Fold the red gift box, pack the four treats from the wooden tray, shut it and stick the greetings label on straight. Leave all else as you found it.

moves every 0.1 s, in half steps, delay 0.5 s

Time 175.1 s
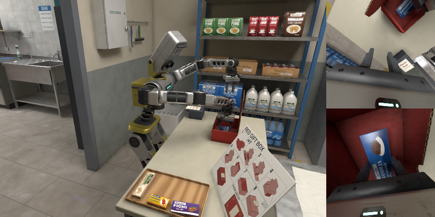C521 R605670571500600499406500535057e549595530 L624615623500600499401499483038e575570676

hold
hold
R500444500
R497390497
R481374479
R458396460500500500497e481424425
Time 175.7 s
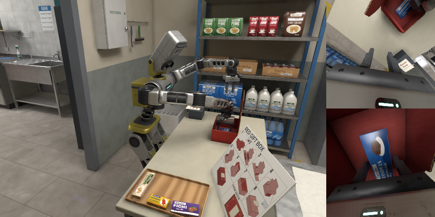C521 R605673571500600500406500535069e549597531 L624615623500600499401499483038e575570676

R434434433e465432399
R412472415e451450383
R404494406
R403500405500500503497
R401502406
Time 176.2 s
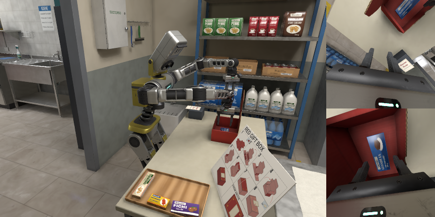C521 R603653569501600500406501535069e549587525 L624615624500600499401499483038e575570676

R400504404e411488402
R401502403e403492410
R401502403500500503497e392498417
R403502405
R403502405
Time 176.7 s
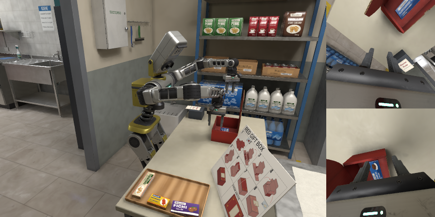C521 R580647546501600499406501535063e535575496 L624615623499600499401499483038e575570676

R400502404
R400504404501500501497
R401504403
R403502405
R401502406
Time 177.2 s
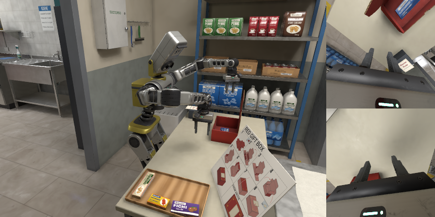C521 R554647520501600500406501535060e508574472 L624615623499600499401499483038e575570676

R401502406497500503497
R400502404
R401502403e385574558
R401504403500502503500e403568563
R401504406500502503496e422536560
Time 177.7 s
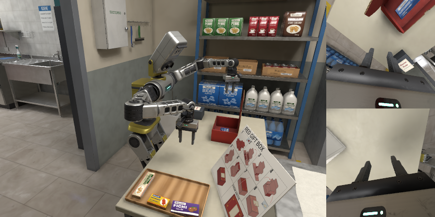C521 R526647492501600501406501535057e460590463 L624615623499600499401499483038e575570676

R400504404e431502555
R400504404e441488548
R404508406
R414518416
R443540443
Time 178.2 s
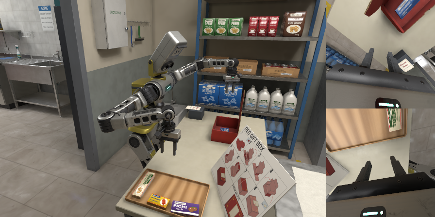C521 R504647470501600500407501536050e435605475 L624615623500600499401499483038e575570676

R473556473e492506510
R490542492
hold
hold
R500500500
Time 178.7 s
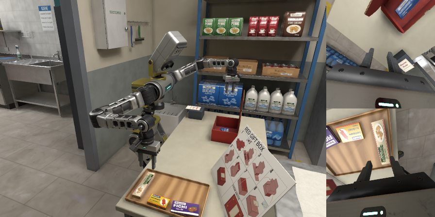C521 R479652446501600500407501536050e420604487 L624615623500600499401499483038e575570676

R500502500500500500504
R500510500
R499520499500500500495
R497538497
R496550496500502500500
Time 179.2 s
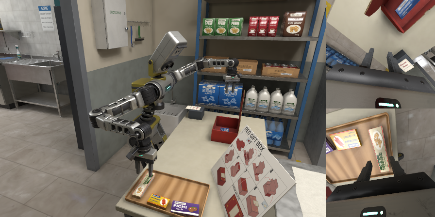C521 R478657445500600500407500536050e420605487 L624615623500600499401499483038e575570676

R497546497
R499536499e501510501
R500524500
R500516500
R500514500
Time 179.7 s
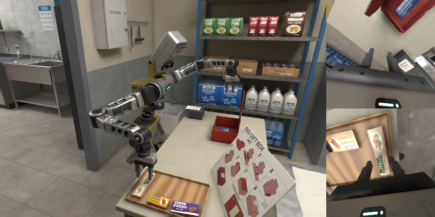C521 R478665444500600500407500536049e420605487 L624615623500600499401499483038e575570676

R500512500
R500508500
hold
hold
hold
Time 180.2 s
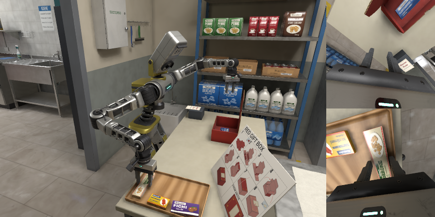C521 R478671444500600500407500537049e421606487 L624615623500600499401499483038e575570676

R500502500
R500504500500500500460
R500502500500500500460
R501500499500500500460
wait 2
R500500500
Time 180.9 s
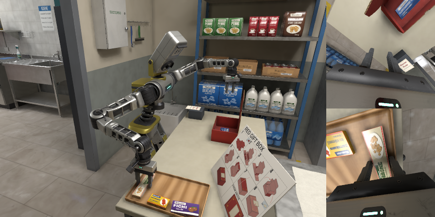C521 R478672444500600500407500537049e421606487 L624615623500600499401499483038e575570676

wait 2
R501472501
R505440506
R523420522e497494500
R542416540e506498492
R566432561e517496480 L500500500
R582456579e531492466
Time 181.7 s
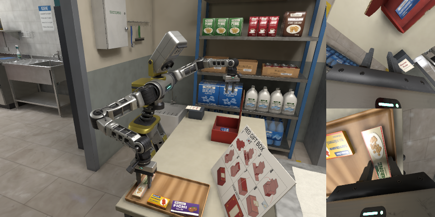C521 R478671444500600500407500537041e421606487 L624615623500600499401499483038e575570676

R591472588
R593478588
R593484591
R593490591
R593494591501498499500
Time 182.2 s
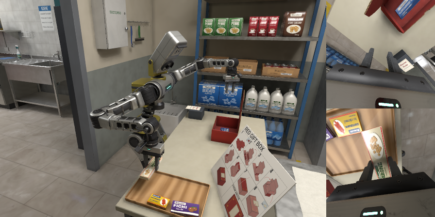C521 R488653454500600499407500537041e422605485 L624615623500600499401499483038e575570676

R595498592
R595500592
R595500592e644454472
R595498592e652450489
R596498591e650454505
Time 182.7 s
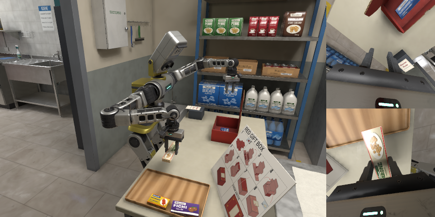C521 R513649478499600499407500536041e439598471 L624615623500600499401499483038e575570676

R595498592
R595498592
R596498594
R597498593e626486561
R596498591500498497500e615488571
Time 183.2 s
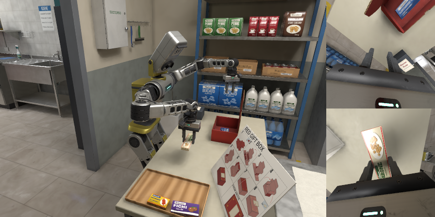C521 R540648506499600499407500536041e483583463 L624615623500600499401500483038e575570676

R596498591e605498577
R597498593e596502585
R597500593e587506594
R597498593e579508602
R596498591e567516604
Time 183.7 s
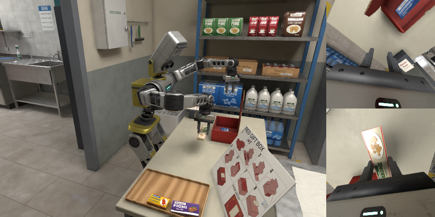C521 R562648528499600499407499536041e512579473 L624615623500600499401500483038e575570676

R593498588e560516613
R586498584
R574498570
R558498552
R534500529
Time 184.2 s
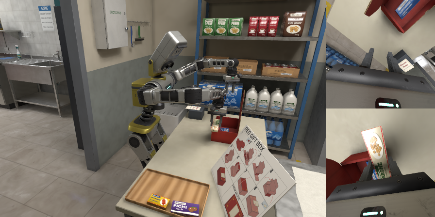C521 R586648552499600499406500535041e537580497 L624615623500600499401499483038e575570676

R514500509
hold
hold
hold
hold
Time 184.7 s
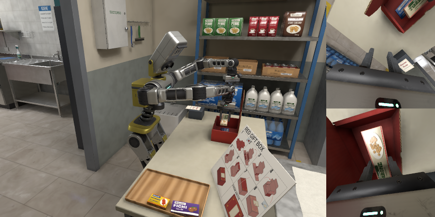C521 R604647571499600499406500535041e548585525 L624615623500600499401499483038e575570676

R501534499
R501568499
R501584501
R500578500e502540509
R500564500e500532508
R500546500e501522510
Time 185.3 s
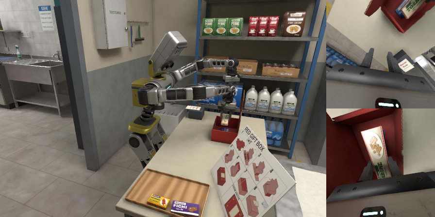C521 R605648572500600499406500535041e549585527 L624615623500600499401499483038e575570676

R500526500
R500514500500498500512
hold
hold
hold
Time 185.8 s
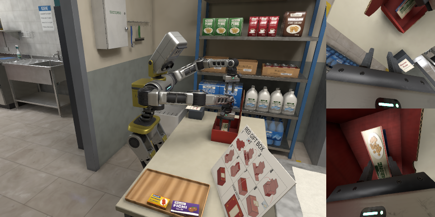C521 R606668571500600500406500535041e549597530 L624615623500600499401499483038e575570676

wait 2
R499444499
R496392493
R483384464500492500500
R466410433500480500500e479438414
R455448403500470500500e464452392
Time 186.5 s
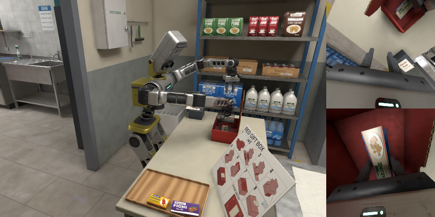C521 R605670571500600500406500534053e549598530 L624615623500600499401499483038e575570676

R445482388500466503503
R439498379500464503500
R440502377501462501500
R441502378501462501500e424494399
R441502378499462501500
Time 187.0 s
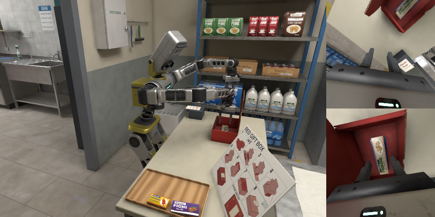C521 R602649564501600500404501528053e547585518 L624615624499600499401499483038e575570676

R441502378499462501500
R441504378500464503503
R441502378500464503500
R441500381499464501500e406506447
R441500381499464501500e407502457
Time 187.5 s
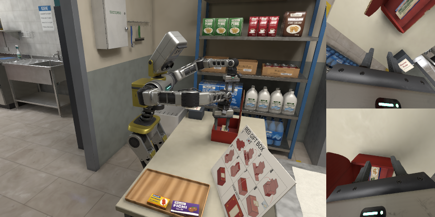C521 R587647533501600500400501495056e531582488 L624615623500600499401499483038e575570676

R442500380499464501500e412508466
R442502380499464501500e414510473
R442502380500462500503e420510480
R442500380500462500500
R442500380499464501500
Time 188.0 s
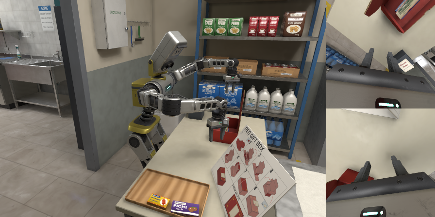C521 R570647497501600500409501459059e502584467 L624615623499600499401499483038e575570676

R442502380499464501500
R444502381499462501500
R441500381499462501500
R441500381499464501500
R442500380500464500503e493498501
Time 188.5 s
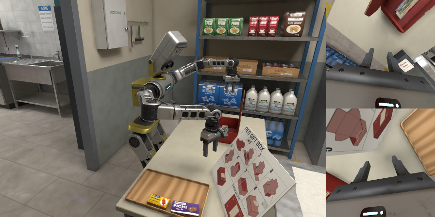C521 R557647468501600500426501433062e484586462 L624615623500600499401499483038e575570676

R444502381500462500500
R448506386497462500500
R454518399497466500500
R469540433499478501500
R489556470
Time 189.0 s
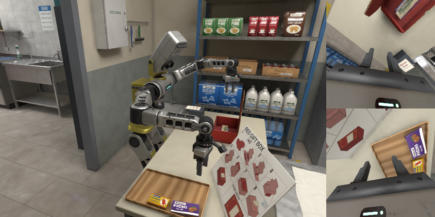C521 R540647433500600500454500411062e474589462 L624615623500600499401499483038e575570676

R500542492
hold
hold
hold
R500510500499500499504
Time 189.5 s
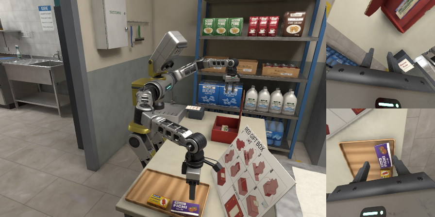C521 R528652409500600501479501402065e479591462 L624615623500600499401499483038e575570676

R501522499
R507540499500500500496
R511550498500502500500
R510546499500502500500
R503534500
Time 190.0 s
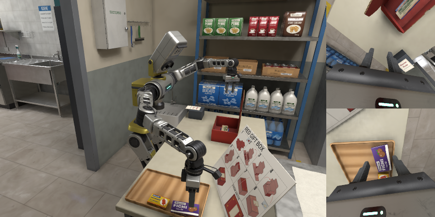C521 R528657408500600500480500402065e481592462 L624615623500600499401499483038e575570676

R500522500
R500516500
R500514500
R500514500
hold
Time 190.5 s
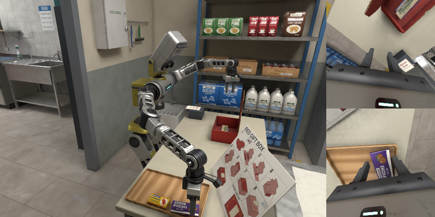C521 R530667407500600500479500402065e485597462 L624615623500600499401499483038e575570676

hold
R500500500
hold
hold
R500502500
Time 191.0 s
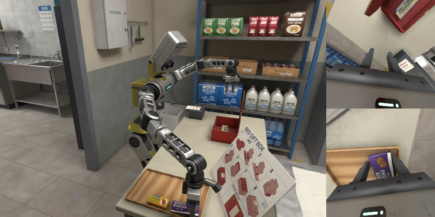C521 R530672408500600500479500402065e486599463 L624615623500600499401499483038e575570676

R500504500500500500460
R500504500500500500460
R500502500500500500460
R500502500500500500490
R500502500500500500490
R500502500500500500490
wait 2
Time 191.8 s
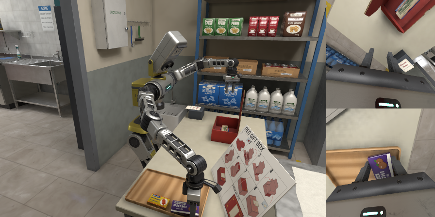C521 R530672407500600500479500402057e487599463 L624615623500600499401499483038e575570676

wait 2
R500472503e490480495
R504440507e481464493
R514416530500494500500
R530416560500486500500
R547434587500478500500
R556458606501474501500
R559472616501472501500
R561478621501470499500e506490500
R559484622501470499500e520484501
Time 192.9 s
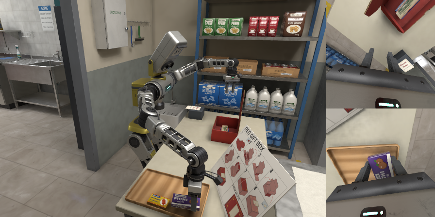C521 R531662410500600499481500402057e482593462 L624615623500600499401499483038e575570676

R560490623501470501500
R560494623501472501500
R559498622503472500500
R558498620501470499500
R558498623500470500500e570486515
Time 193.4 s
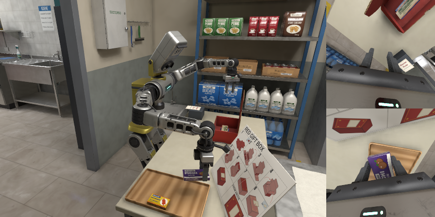C521 R545650438500600499504499400057e476589462 L624615623500600499401499483038e575570676

R558500623500472500500
R556498622500472500500
R556498622503470500500
R556498622503470500500e591490544
R556498622500470500500
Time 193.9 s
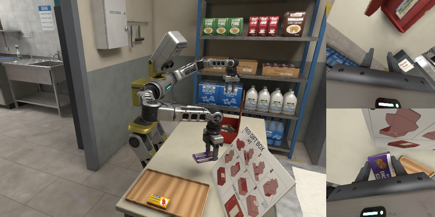C521 R560648471500600499531499405057e488587463 L624615623500600499401499483038e575570676

R556498622499470499500
R555498623500470500500
R555498620500472500500e581498578
R556498622501472499500e575498586
R555498623501470499500e573506596
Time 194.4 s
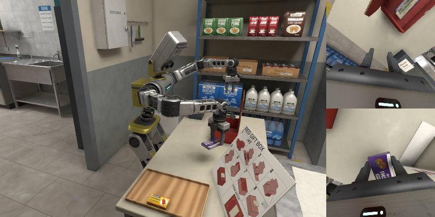C521 R575648504500600500555500417057e511584471 L624615623500600499401499483038e575570676

R555498623500470500500e566508605
R555498620499470499500e558510615
R554500619500470497500e548510621
R550498611501472499500
R542498594500478500500
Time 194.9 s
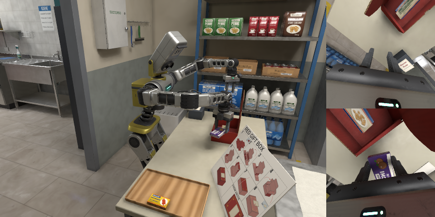C521 R590648536500600500576500434057e534584492 L624615623500600499401499483038e575570676

R535500571499482499500
R521500538
R507500510
R502500496501500499500
hold
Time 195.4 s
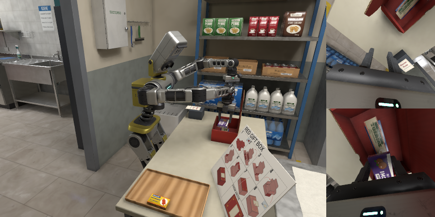C521 R603648569500600500591500458057e548587523 L624615623500600499401499483038e575570676

R501504499
R500528500
R500556500
R500568500
R500564500
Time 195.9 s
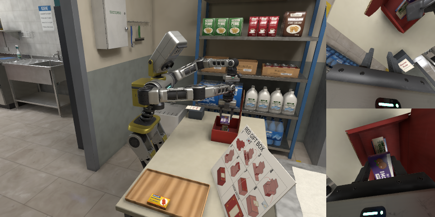C521 R608648579501600500594499465057e549589536 L624615623500600499401499483038e575570676

R499550499
R499538499
R500522500
R501510501500500500512
hold
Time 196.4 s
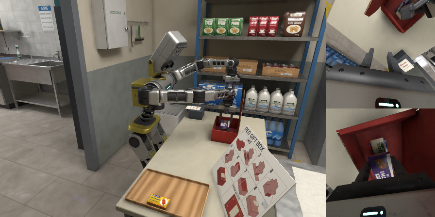C521 R608657579500600500594500465057e549594537 L624615623500600499401499483038e575570676

R500502500
hold
hold
hold
R497446497e502462485
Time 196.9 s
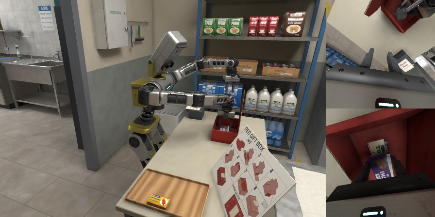C521 R608666578501600500594500465069e549600538 L624615623500600499401499483038e575570676

R491398487e502432466 Le501500499
R471400459
R450436432501500501503
R437466409
R429488397499502501500e457476372
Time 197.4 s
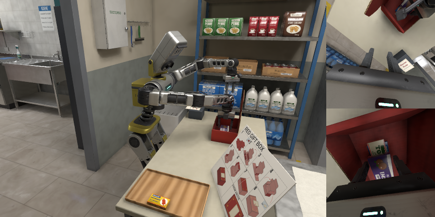C521 R608666579500600500594500465069e549600538 L624615623500600499401499483038e575570676

R423498391e445480377
R420502391500500503504e435490384
R420502391501500501500e426496392
R422502393e419498401
R422502393500502503500e411500411
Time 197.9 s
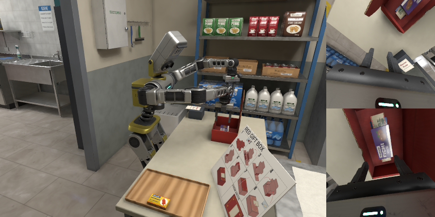C521 R597647563501600500594499465072e546586516 L624615623499600499401499483038e575570676

R422502390500502503504e403502420
R422502390e393504427
R420502391e386506436
R420502391e384512449
R423502391499502501504e380512460
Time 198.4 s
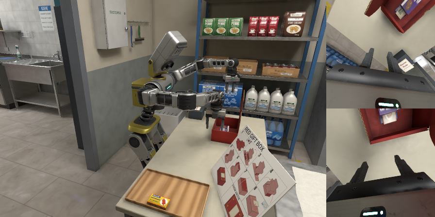C521 R576647534501600500593499464076e528583485 L624615623500600499401499483038e575570676

R423502391
R422502393
R422502393
R422502393499502501504
R425500393
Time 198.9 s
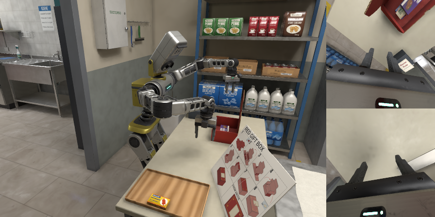C521 R554647502501600500593499463084e493585464 L624615623499600499401499483038e575570676

R425500393
R425502393
R422502393500502500504
R423500394
R423500394
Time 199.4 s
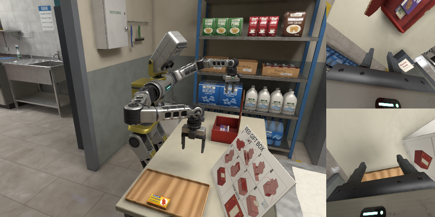C521 R536647476500600500593500462088e467590462 L624615623499600499401499483038e575570676

R425500393499500501500e471510516
R425502393499500501503e481512512
R426508397
R433516405499502501500
R454536434
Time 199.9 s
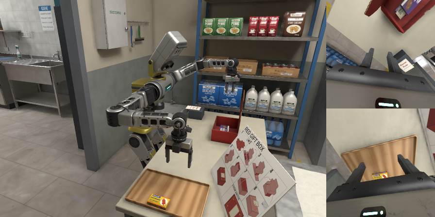C521 R515647447501600500592499461092e447594467 L624615623500600499401499483038e575570676

R480554469
R496544490
hold
hold
hold
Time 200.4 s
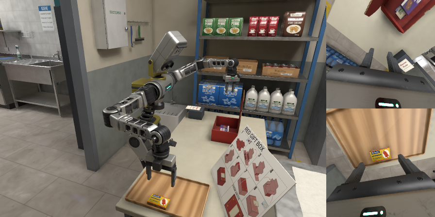C521 R496650421500600500592500460095e442595469 L624615623500600499401499483038e575570676

R501526501
R501552504500502500500
R500560503
R500552503
R499542501
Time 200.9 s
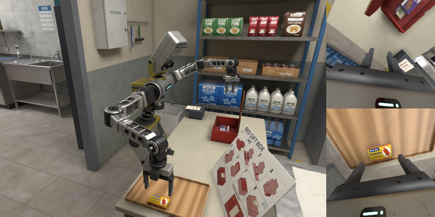C521 R495657418500600500592500461095e443595469 L624615623500600499401499483038e575570676

R500530500
R501516499
R500508500
hold
hold
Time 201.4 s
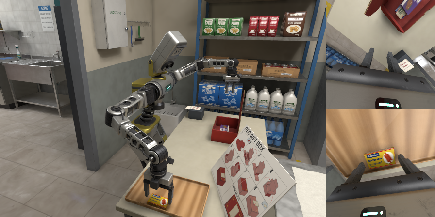C521 R495669419500600500592500460095e445595468 L624615623500600499401499483038e575570676

R500500500500500500460
R500500500500500500460
R500500500500500500460
R501500501500500500490
R501500501500500500490
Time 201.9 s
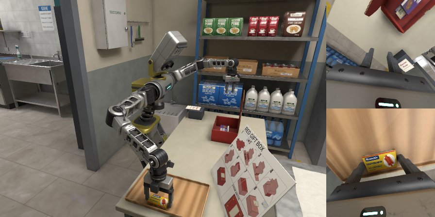C521 R495673419500600500592500460095e446595467 L624615623500600499401499483038e575570676

R500500500500500500490
hold
hold
hold
hold
hold
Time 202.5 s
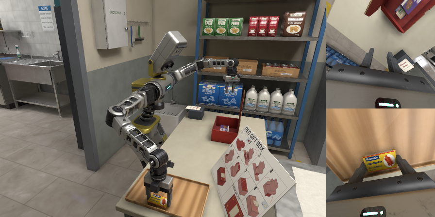C521 R495673419500600500591500460082e446595467 L624615623500600499401499483038e575570676

R501468501
R505436506
R521418527
R541418552e487508509
R560436578500498500500
R573460596
R580474606
R581478607
R582486609503498500500
